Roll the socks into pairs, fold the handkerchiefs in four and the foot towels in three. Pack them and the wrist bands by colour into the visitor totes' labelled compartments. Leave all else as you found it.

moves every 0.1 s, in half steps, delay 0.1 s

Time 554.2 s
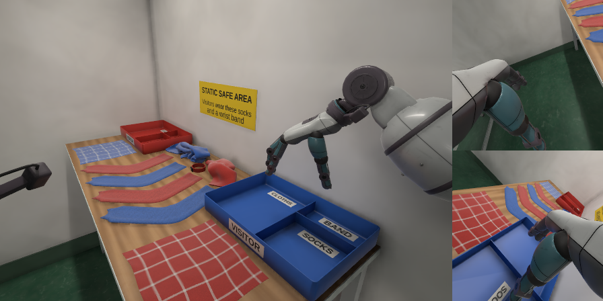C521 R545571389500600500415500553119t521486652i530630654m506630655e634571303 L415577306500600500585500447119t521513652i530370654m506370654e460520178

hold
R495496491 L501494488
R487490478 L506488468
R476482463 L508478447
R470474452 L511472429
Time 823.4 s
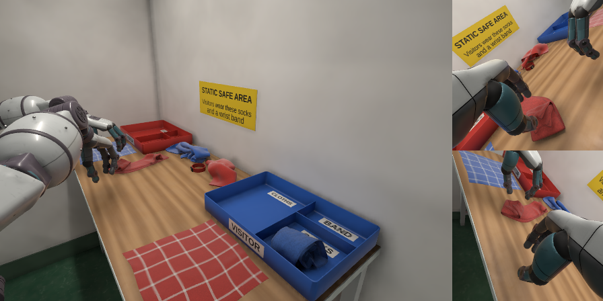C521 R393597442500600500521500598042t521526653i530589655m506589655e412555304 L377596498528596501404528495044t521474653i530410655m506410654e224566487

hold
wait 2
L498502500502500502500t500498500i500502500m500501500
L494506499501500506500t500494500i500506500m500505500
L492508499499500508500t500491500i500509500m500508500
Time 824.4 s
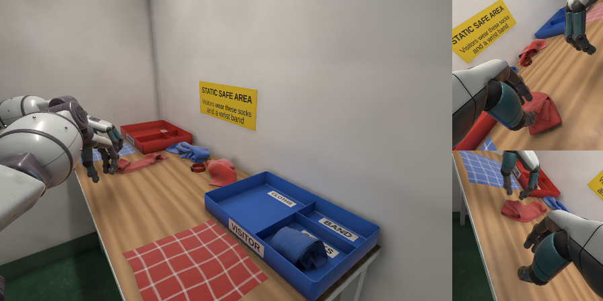C521 R393597442500600500521500598042t521526653i530589655m506589655e412555304 L374598498520598501402520495017t521460653i530423655m506422654e226565489

L488512499501500512500t500501500i500502500m499500500
L488512499501500510500t500495498i500505498m500501499
L488510499499500510500t500499500i500501500m500501500
L490510499499500512500t500499500i500502500m500501500
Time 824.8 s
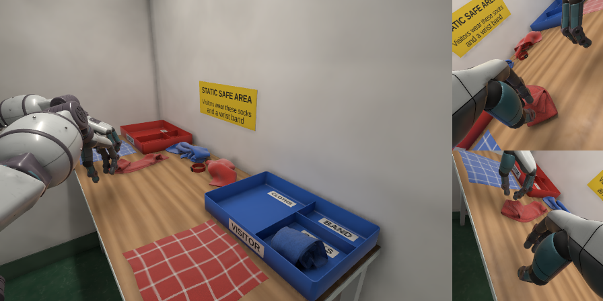C521 R393597442500600500521500598042t521526653i530589655m506589655e412555304 L372601497513599501401513495009t522456652i530428654m506426654e226565490

L490510499499500512500t501494498i500505498m500502499
L490510499501500512500t501485495i500510496m500505498
L490512499501500510500t500501500i500499500m500499500
L492514499499500510500t500501501i500499501m500499501
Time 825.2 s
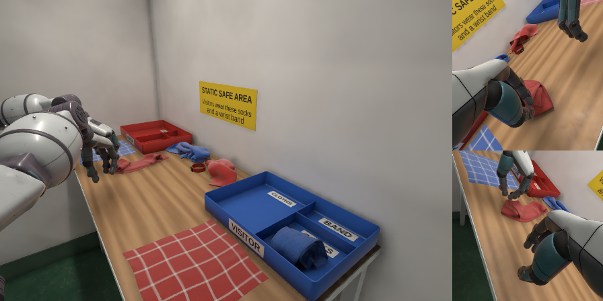C521 R393597442500600500521500598042t521526653i530589655m506589655e412555304 L369603497504600501400504495000t522449650i530434652m506429653e228564492

L494518499499500508500t500505502i500497501m500498501
L498522500t500498500i500501500m500501500
L500526500t499504501i500496501m500500501
L502526500
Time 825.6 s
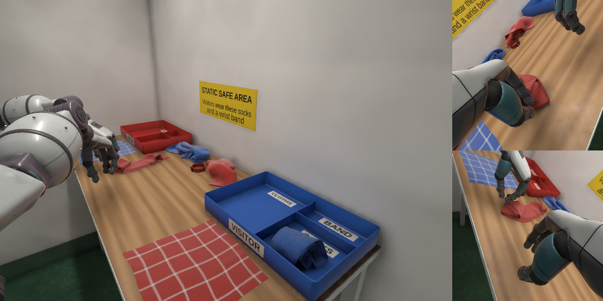C521 R393597442500600500521500598042t521526653i530589655m506589655e412555304 L368607497500600500400500495003t522452652i530431653m506428654e229565491

L502522500i500497501
L502518500
L502512500
L500506500
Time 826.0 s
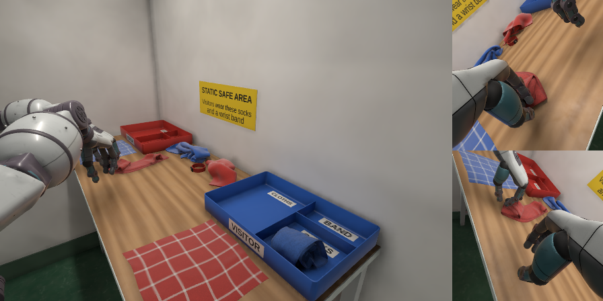C521 R393597442500600500521500598042t521526653i530589655m506589655e412555304 L368612497500600500400500495009t521456653i530428654m506427655e229566490

L500502500
hold
hold
L506500501500500502500
L514500502
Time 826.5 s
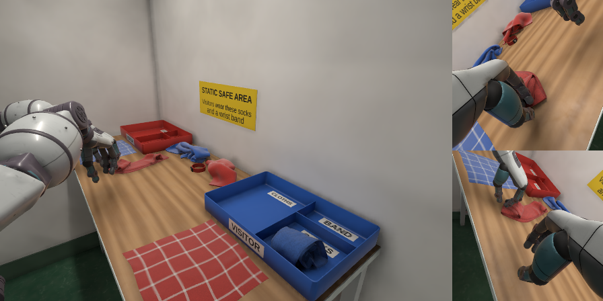C521 R393597442500600500521500598042t521526653i530589655m506589655e412555304 L368612497500600500400500495009t521456653i530428654m506427655e230566490

L524500501500500504500
L528500501
L530502502500500504500
L530502502500500504500
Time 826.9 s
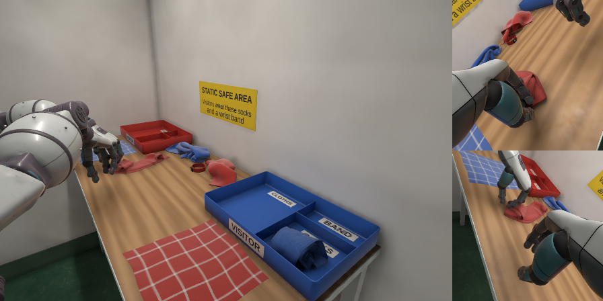C521 R393597442500600500521500598042t521526653i530589655m506589655e412555304 L373612497498600500400498495009t521456653i530428654m506427655e237568491

L532500502500500504500
L532500502500500504500
L532500502500500504500
L530500502500500504500
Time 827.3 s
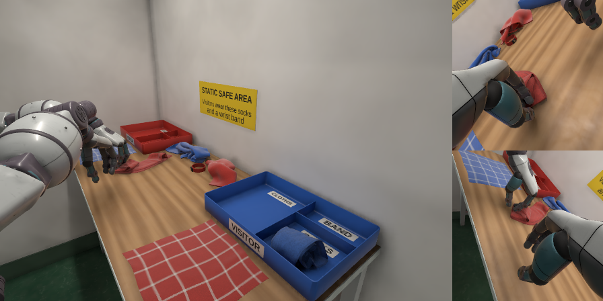C521 R393597442500600500521500598042t521526653i530589655m506589655e412555304 L380613498494600500400494495009t521457653i530428654m506427655e245570491

L528500501500500504500
L526500501
L520500502502500502500
L514500502
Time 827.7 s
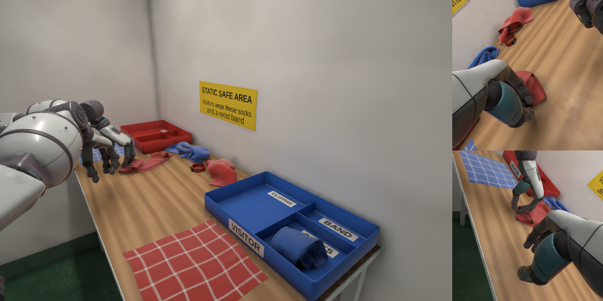C521 R393597442500600500521500598042t521526653i530589655m506589655e412555304 L385613498492600499400492495009t521456653i530428654m506427655e252570492

L508500499500500502500
hold
hold
hold
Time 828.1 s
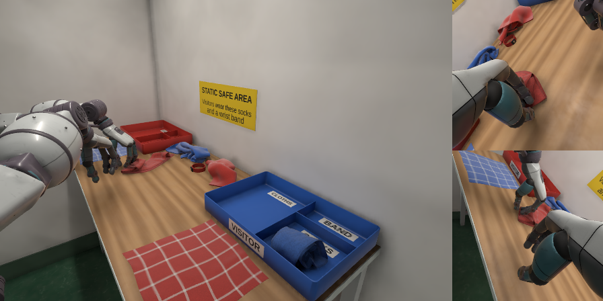C521 R393597442500600500521500598042t521526653i530589655m506589655e412555304 L386612498491600499401491495009t521457653i530428654m506427655e253571492

hold
L506500501
L514500502m500500499
L520500502500500502500
L524500503500500504500
L528500501500500504500
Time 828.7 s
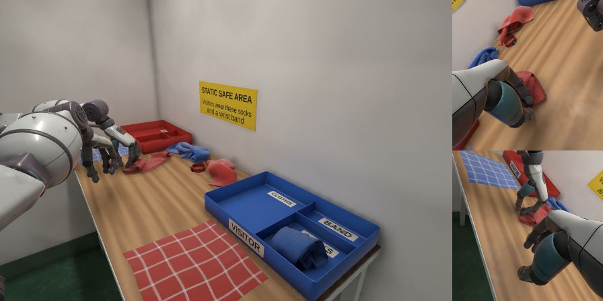C521 R393597442500600500521500598042t521526653i530589655m506589655e412555304 L389613498490599499401490495008t521457653i530428654m506428654e258571492

L528502501500500504500
L528500501502500504500m500499501
L528500501502500504500
L530500502500500504500i500499500
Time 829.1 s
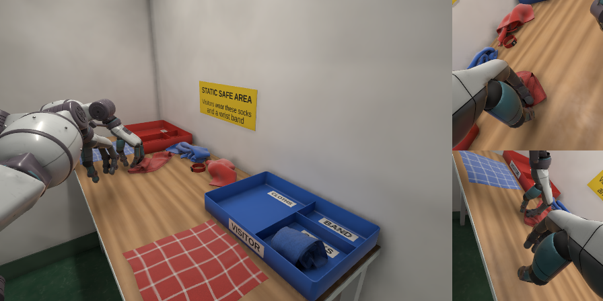C521 R393597442500600500521500598042t521526653i530589655m506589655e412555304 L395613499487599499401487495009t521457653i530428654m506427654e265571492

L528500501500500504500
L526500503
L522502501500500502500
L518502500500500502500
